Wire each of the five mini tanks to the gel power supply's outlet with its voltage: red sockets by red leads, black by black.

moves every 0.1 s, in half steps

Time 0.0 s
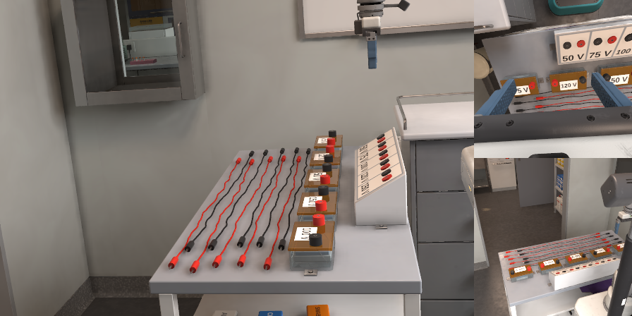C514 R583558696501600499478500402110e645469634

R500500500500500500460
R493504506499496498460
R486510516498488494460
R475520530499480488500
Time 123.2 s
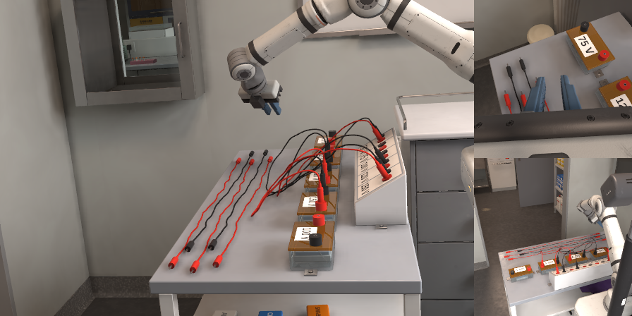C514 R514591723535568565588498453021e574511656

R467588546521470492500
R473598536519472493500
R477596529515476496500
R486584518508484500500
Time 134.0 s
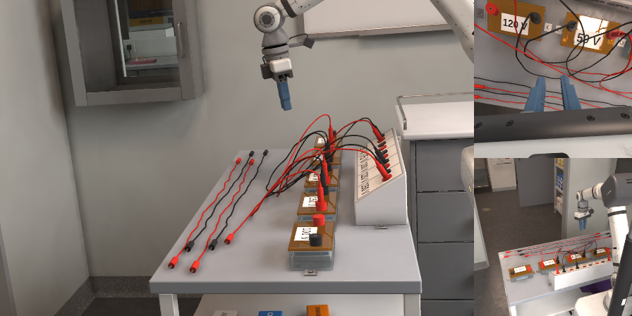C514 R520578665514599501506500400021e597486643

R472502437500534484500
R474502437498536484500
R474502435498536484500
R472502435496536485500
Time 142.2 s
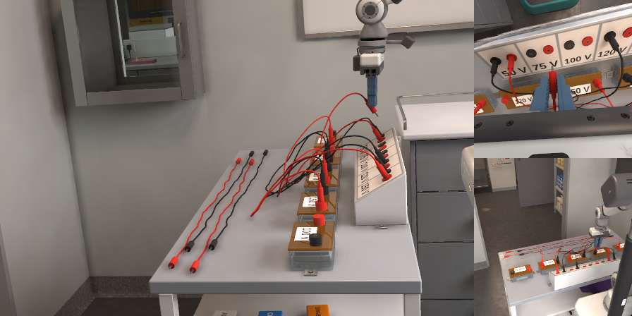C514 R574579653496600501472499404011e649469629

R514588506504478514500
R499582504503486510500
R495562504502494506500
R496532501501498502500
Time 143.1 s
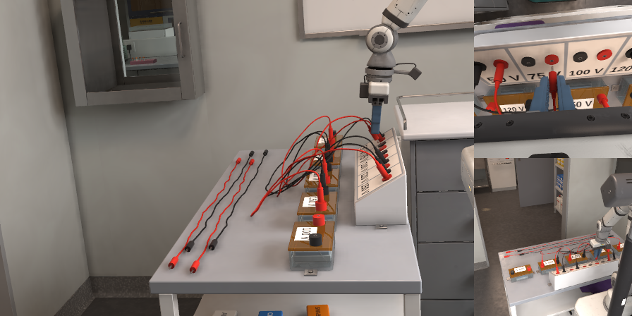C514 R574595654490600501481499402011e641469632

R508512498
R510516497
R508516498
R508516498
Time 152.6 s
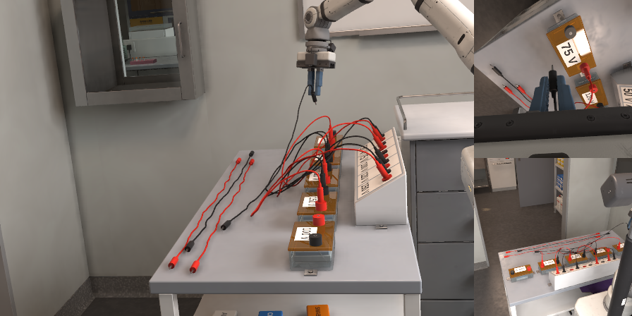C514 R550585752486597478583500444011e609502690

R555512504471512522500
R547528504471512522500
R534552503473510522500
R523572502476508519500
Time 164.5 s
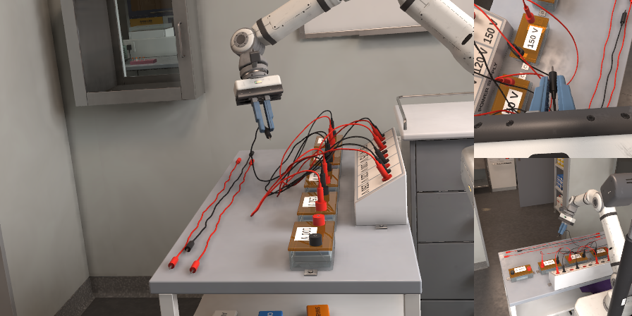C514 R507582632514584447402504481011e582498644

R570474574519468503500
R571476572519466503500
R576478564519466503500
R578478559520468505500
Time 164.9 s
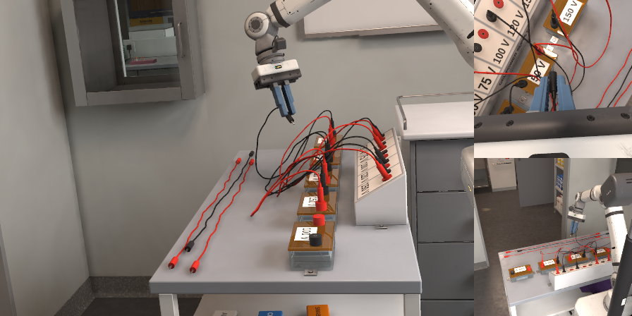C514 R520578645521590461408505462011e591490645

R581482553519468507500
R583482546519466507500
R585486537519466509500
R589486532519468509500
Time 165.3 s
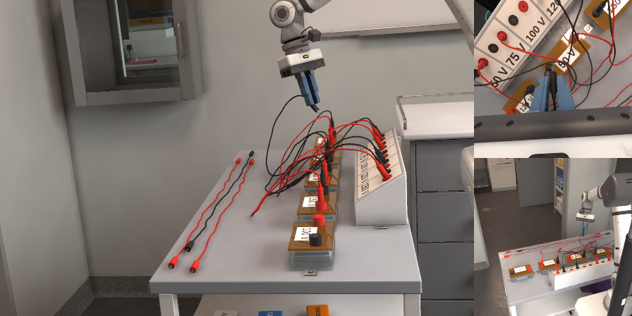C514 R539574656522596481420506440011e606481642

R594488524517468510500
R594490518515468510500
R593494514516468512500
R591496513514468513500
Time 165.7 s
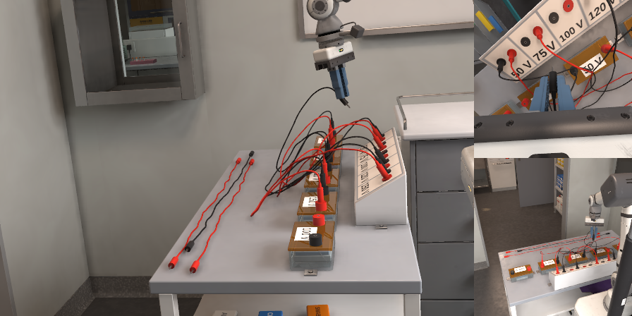C514 R559572661516599496435507424011e626473637

R586504510514468513500
R579512509514468515500
R567528509512468515500
R552544509511470516500
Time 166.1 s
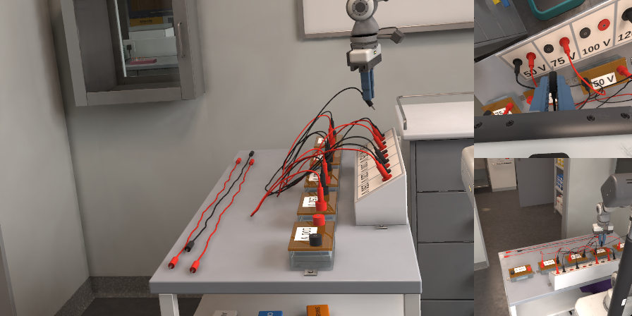C514 R574576663504600507454508412011e645469630

R529570509510472514500
R512586505508474512500
R501582502505482509500
R496562501
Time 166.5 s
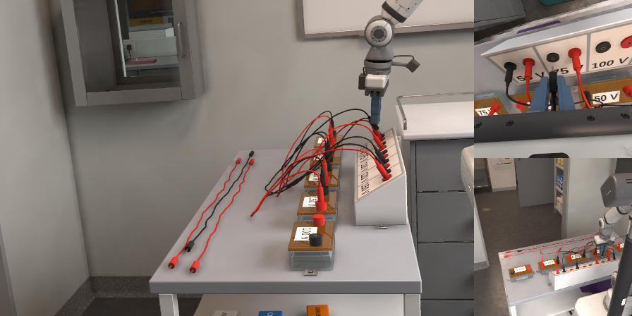C514 R577591664495599511467509406011e643469631

R496534501
hold
hold
hold
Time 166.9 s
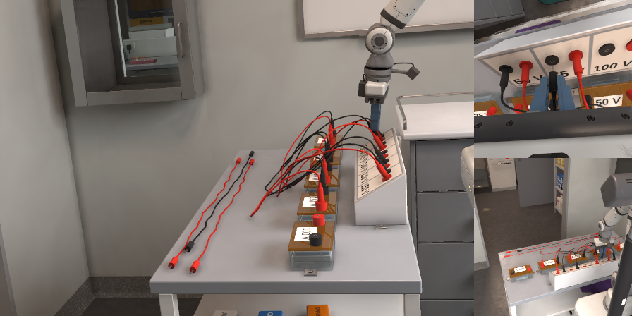C514 R576595664495599511467509406011e640470633

hold
R502506499
R506512500
R508516500
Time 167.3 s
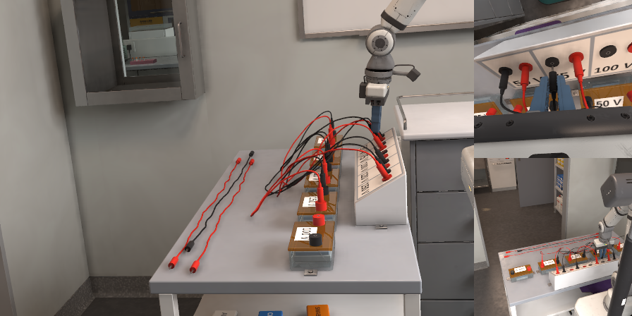C514 R577597664495599511467509406011e639470633

R510516499
R510514497
R508514498
R510516497
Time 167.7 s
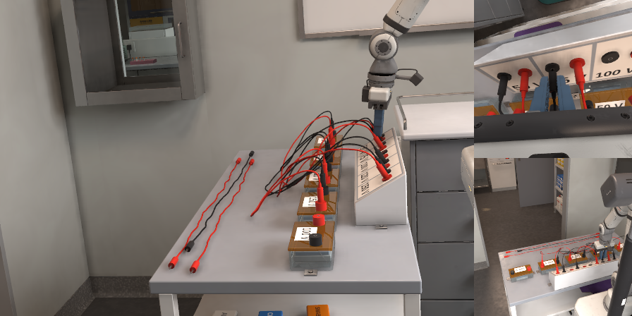C514 R578599663494599511467509406011e638470633

R510518499
R512518499
R516522498499500498500
hold
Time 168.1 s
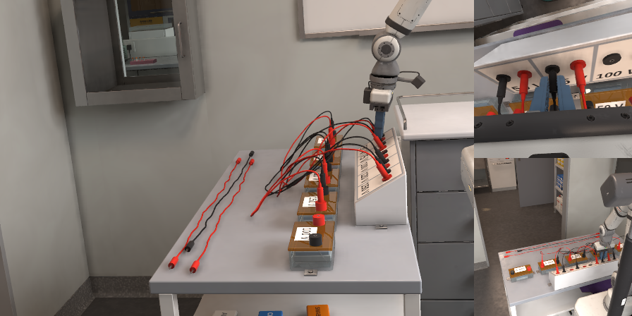C514 R578600663492599512467509406011e638470633

hold
hold
hold
R506508498
R504504499498500494510
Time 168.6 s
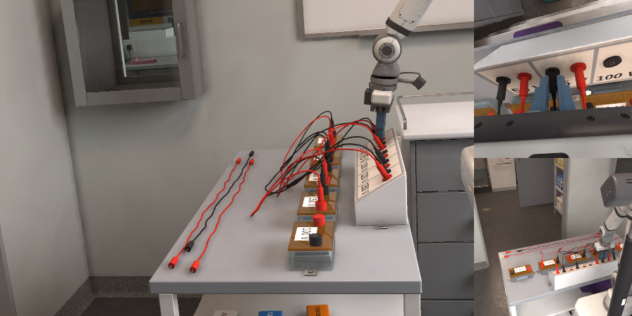C514 R579601663492599512467509406011e638470634

hold
hold
hold
hold
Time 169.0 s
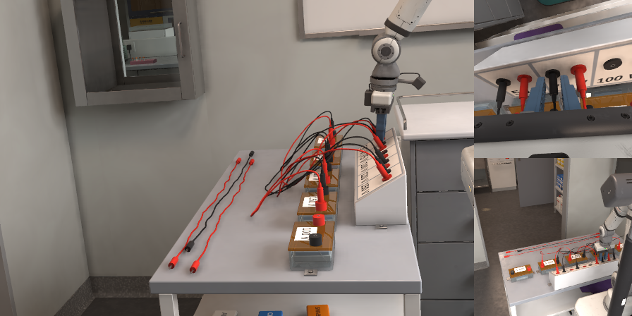C514 R580601663494599511468509406021e637470634

R500498500
hold
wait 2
R501476498
R500450494500502500500
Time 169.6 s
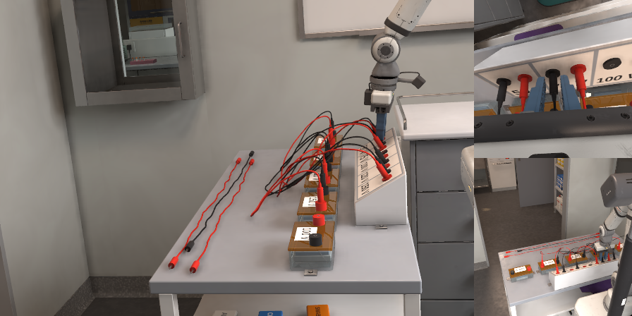C514 R580600663494599511468509406021e639470633

R491426482499506496500
R477416469496512493500
R459418455492518488500
R447430444491524484500
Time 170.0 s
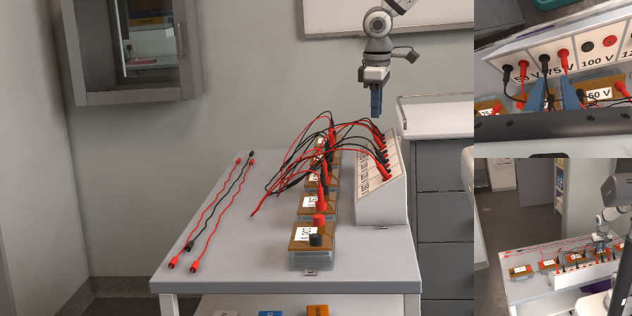C514 R575583657500600510460509409021e647469629

R435452435489528482500
R425472429487528483500
R421488424486528485500
R421496422486528485500
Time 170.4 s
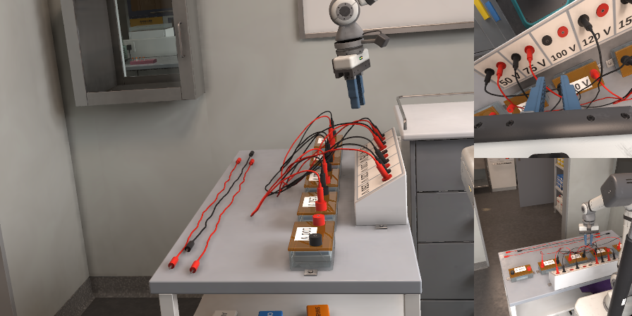C514 R561576643513599501444508417021e633470631

R420502420486528487500
R418504421486526487500
R418506421484526488500
R419508423484526488500
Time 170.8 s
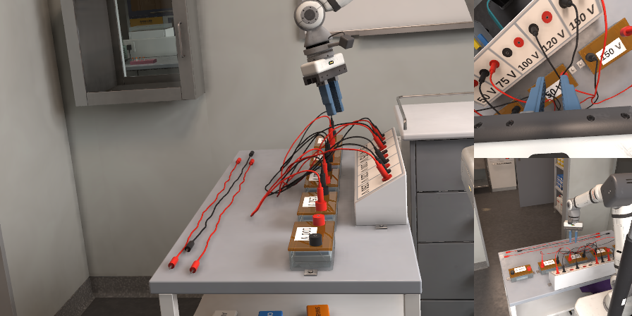C514 R545576626522597489430507429021e615476630

R419508423485526490500
R418506421483528492500
R418506421481528493500
R416506421481526493500
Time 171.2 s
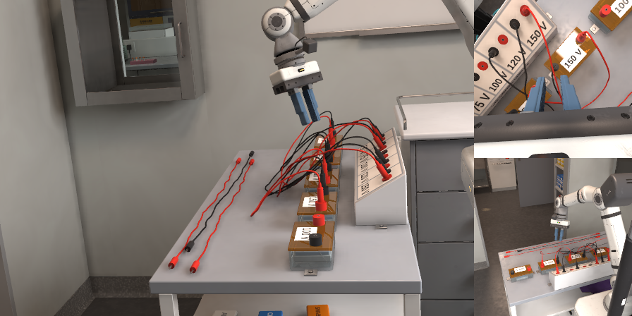C514 R528577609525593474418506443021e598484627

R414508422481526493500
R414508422481528493500
R414506422481528493500
R414504422482526495500
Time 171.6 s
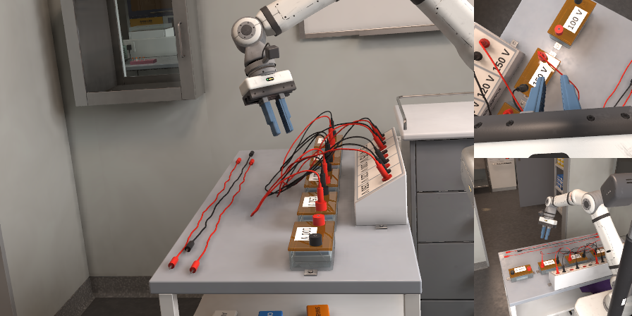C514 R511578593524587458409506459021e584494623

R414506422481526497500
R414506422481528497500
R412510422479528499500
R412518422479528499500
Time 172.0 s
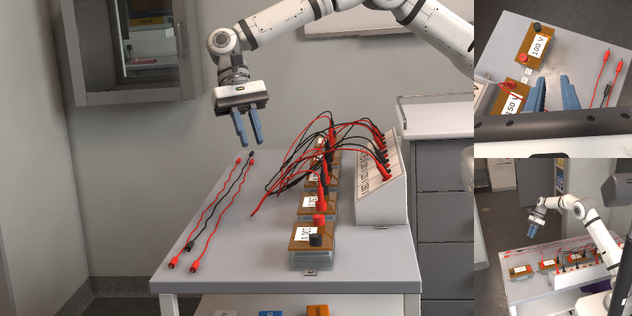C514 R494579576518580443403504475021e573507619

R414528426479530499500
R416540430477530500500
R422554436478530502500
R428570443478530504500
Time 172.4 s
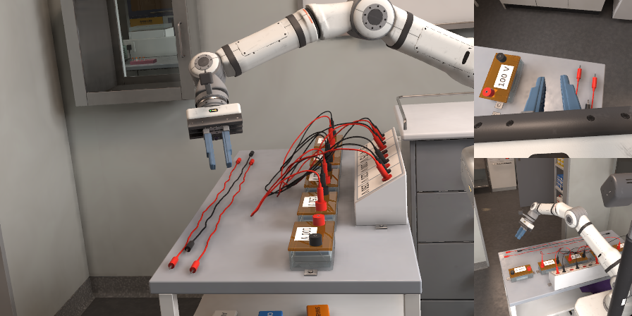C514 R477586561506571430400503494021e563522615

R439582450480528503500
R447592458482526503500
R454596467485524504500
R462596475487520506500
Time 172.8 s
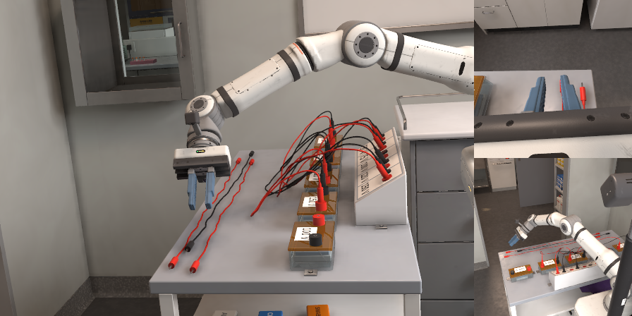C514 R466604551492561421401502512021e558536612

R477584485491514505500
R488568495
R496538501
hold
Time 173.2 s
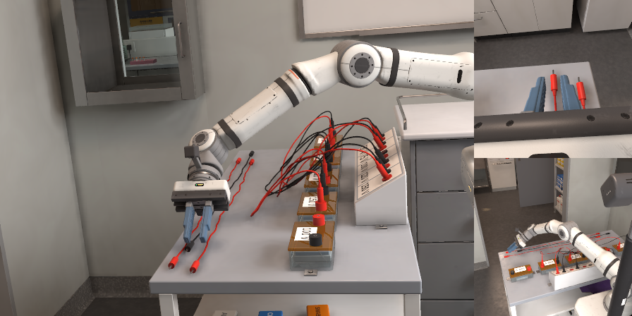C514 R463617549486558419402501517021e555545611

hold
hold
R499512488
R498526476
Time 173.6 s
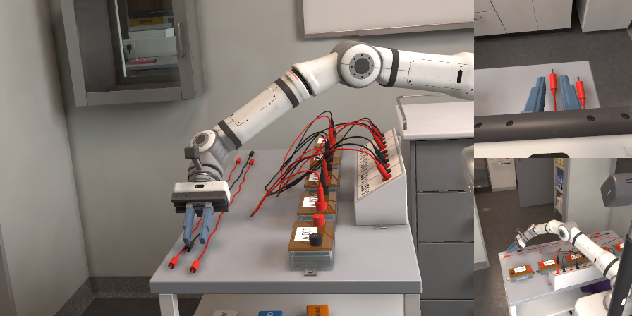C514 R463618548486558419402501518021e555545611

R497538474
R497540482
R500534492
R499522496500500500500
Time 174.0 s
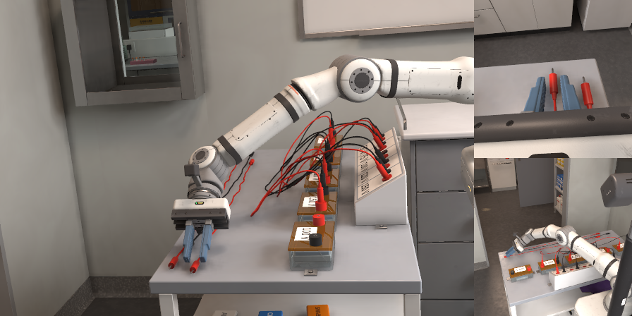C514 R463626544486558419402501518021e554553608

R500512500
hold
hold
R500498500500500500479
hold
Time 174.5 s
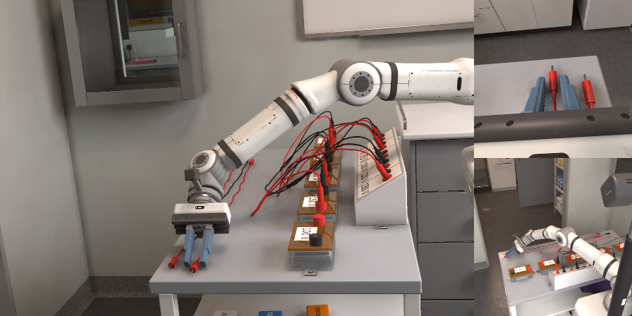C514 R463628544486558420402501518021e553554608

hold
hold
hold
hold
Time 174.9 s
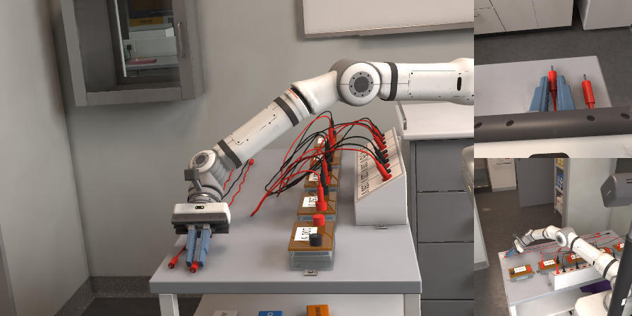C514 R463628544486558420402501518011e553554608

hold
hold
R503476503502500499500
R504450507504500499500
R508424514514496498500
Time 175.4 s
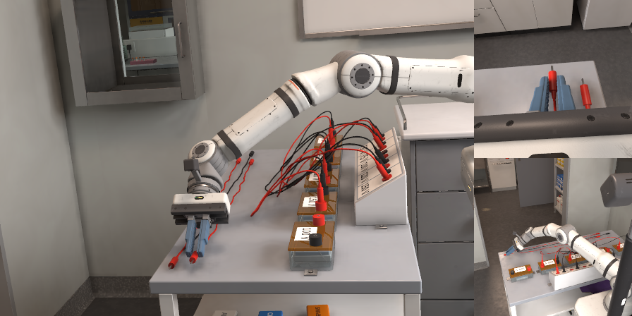C514 R463621545487559421402501517011e554550608

R514414519524494496500
R516412522532492495500
R520418521536492494500
R524430520538492494500
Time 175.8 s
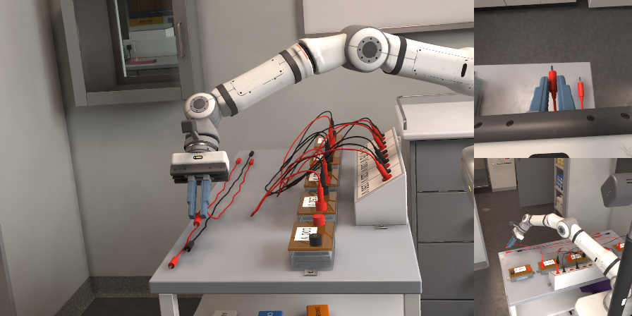C514 R466604550493576436401501512011e558536608

R528438517538492494500
R536446517538492496500
R542452516536492496500
R551462513536492496500
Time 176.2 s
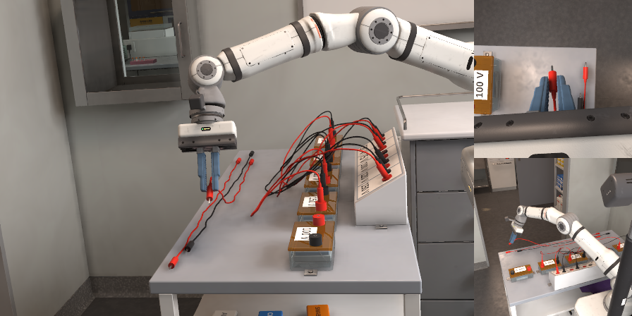C514 R474593553498591458400501507011e563527604

R557468511537492498500
R562474508539492498500
R569476508539492498500
R572482507537492498500
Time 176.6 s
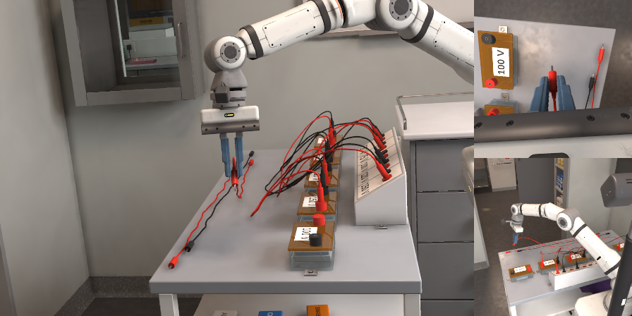C514 R487588556500599484400500501011e572515599

R576486506537492498500
R578488506537492500500
R576488504537492500500
R576490506537492500500
